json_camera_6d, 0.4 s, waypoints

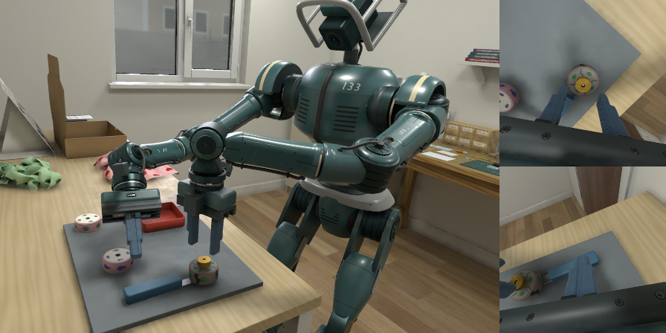R -214 159 695, 24 84 -49, -93 5 -37, 0. L -91 151 733, -8 95 30, 82 24 -52, 46. Base. Camera 1272, 8 -95 -31
{"right": {"position": [-0.214, 0.159, 0.695], "rotation": [0.290, -0.543, -0.788, -0.926, 0.050, -0.375], "gripper": 0.000}, "left": {"position": [-0.091, 0.151, 0.733], "rotation": [0.569, -0.204, 0.796, 0.818, 0.240, -0.523], "gripper": 0.046}, "base": [0.000, 0.000, 0.000]}

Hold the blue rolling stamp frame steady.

{"right": {"position": [-0.215, 0.178, 0.686], "rotation": [0.310, -0.544, -0.780, -0.912, 0.061, -0.405], "gripper": 0.000}, "left": {"position": [-0.091, 0.151, 0.733], "rotation": [0.569, -0.205, 0.796, 0.818, 0.239, -0.523], "gripper": 0.046}, "base": [0.000, 0.000, 0.000]}
